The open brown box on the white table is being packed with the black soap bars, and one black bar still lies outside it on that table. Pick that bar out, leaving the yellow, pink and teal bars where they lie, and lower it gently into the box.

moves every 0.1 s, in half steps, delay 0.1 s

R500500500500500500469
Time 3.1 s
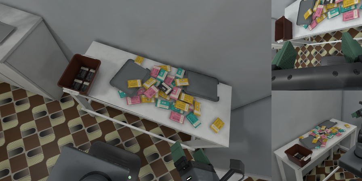C566 R548620251494555583588542478094e480546211

R502506511500496497500
R502518528497490493500
R506532551494482488500
R509542570491476484500
R512548584492472480500
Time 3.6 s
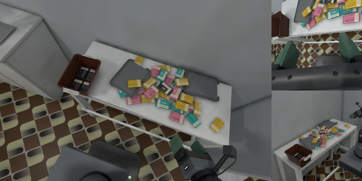C566 R549625259489559580592536486080e484546212

R512550591495470479500
R511550593497470481500
R512550594498468482500
R513550597500468483500
R513550597503470482500
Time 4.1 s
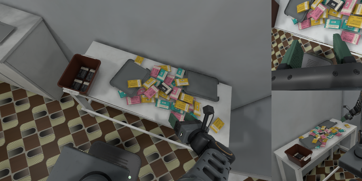C566 R552639285477565573597519514063e500552223

R511550596504470483500
R512550594504470483500
R512552594506470485500
R512554594508470486500
R512558591506470487500
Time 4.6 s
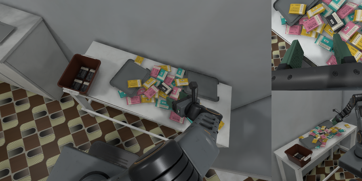C566 R555653311467567567591504542063e514565239

R511560588508470489500
R509560577509472487500
R508558565508476489500
R507548546506482492500
R505536531505486493500
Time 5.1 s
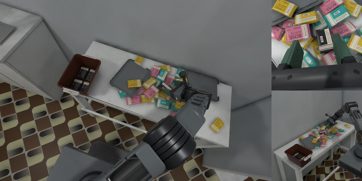C566 R557669332457567561576491564063e523587255

R503520517
R501508506501498498500
hold
hold
R502502501
R500516507500496500500
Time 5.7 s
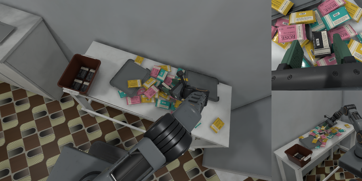C566 R558673335455567559573489568063e525594258

R497532515500492500500
R497544515500492500500
R501548513500492500500
R501544508500494500500
R504538505
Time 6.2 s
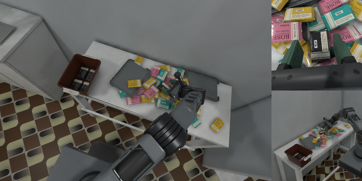C566 R557681338452567557569489572063e526605261

R503528502
R503520500
R502510501
hold
R500500500
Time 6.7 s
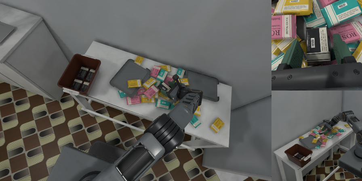C566 R558688338451567556568489573063e527612262

R500500500500500500477
hold
hold
hold
hold
hold
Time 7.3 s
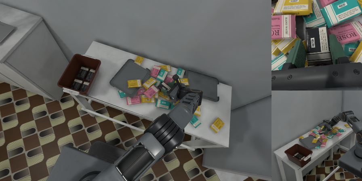C566 R558688338451567556568489573049e527612262

hold
hold
R498478499
R494456498
R480434493500508500500
R462424491496516502500
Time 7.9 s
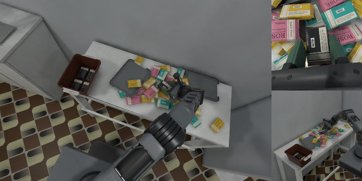C566 R557682338452567557569489572049e527607262

R437428492495520504500
R416444498493522503500
R407458503493524503500
R403466506493524503500
R402472507492524504500
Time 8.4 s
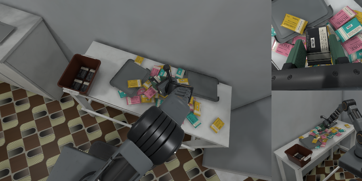C566 R537666337463569563583493556049e513579259

R400476510492524504500
R400478513493522503500
R400480513492522501500
R399480515492524501500
R401480516493524500500
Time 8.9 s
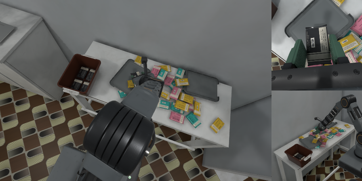C566 R510660341476573564593499536049e495564256

R403482517493524500500
R403484517493522500500
R400488518494522498500
R403492517497524498500
R422496511498520499500
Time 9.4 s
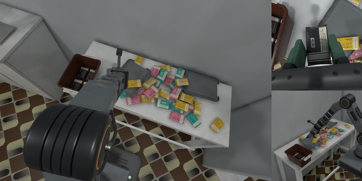C566 R482656345492577564599499514049e478558254

R444498507500514500500
R454498507500510500500
R454500507500510500500
R445504505501514498500
R435506508506516499500
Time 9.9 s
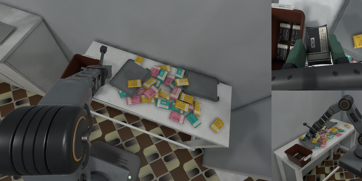C566 R467656347501577564600499500049e468558254

R427504510508516499500
R418504513512520501500
R408506516513522502500
R412508517514520500500
R427508517513516502500
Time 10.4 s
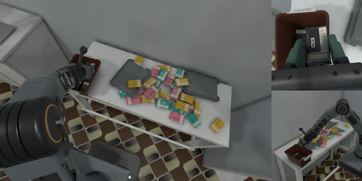C566 R442658351515570570598499480049e453563259

R445506515510510502500
R463504511507508500500
R482502505
R494500501
hold
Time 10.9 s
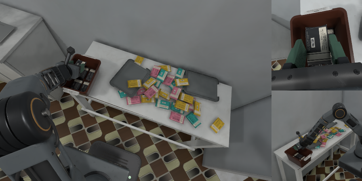C566 R433659354519566573597501474049e448566261

hold
R500522507
R497544515
R496564519
R496572519
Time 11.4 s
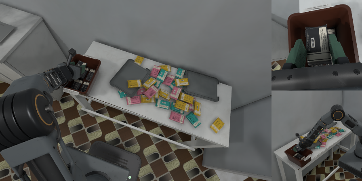C566 R433665356519566573597501474049e446570264

R499572516
R501564513
R501552508
R501542506
R499532504
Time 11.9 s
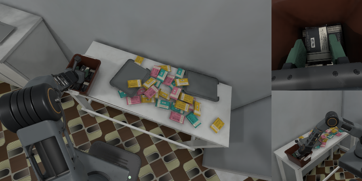C566 R433683359519566573597501474049e443583273

R499522502
R500510500
R500502500
hold
hold
R500500500500502500514
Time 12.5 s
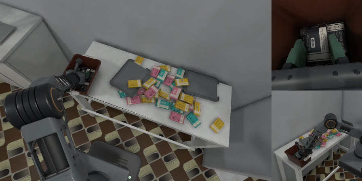C566 R433687360519566573597501474049e443586275

hold
hold
hold
hold
hold
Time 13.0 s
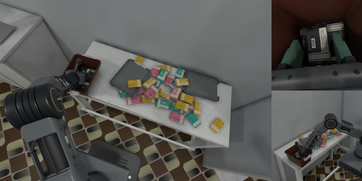C566 R433687360519566573596501473063e442587275

R501490498
R501472496
R500450490
R497428483
R496412478
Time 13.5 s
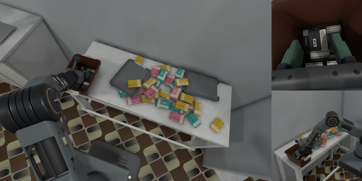C566 R432679359519566573596501473063e443582273

R495402472
R490404461
R486414444
R484432432
R482450431
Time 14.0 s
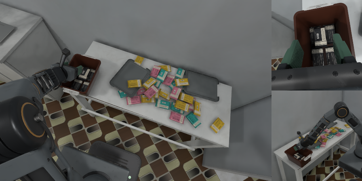C566 R430654347519566573596501473063e447564257

R484468440
R487480452
R492490470
R498496489
hold
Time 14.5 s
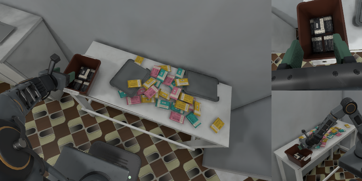C566 R427647334519566573596501473063e448556245

hold
hold
hold
hold
hold
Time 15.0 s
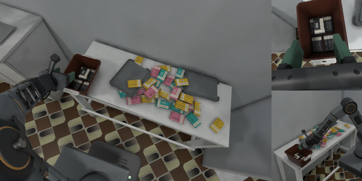C566 R427647335519566573596501473063e448556245

hold
hold
hold
hold
hold
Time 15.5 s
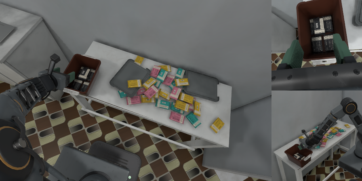C566 R427647335519566573596501473063e448556245

done
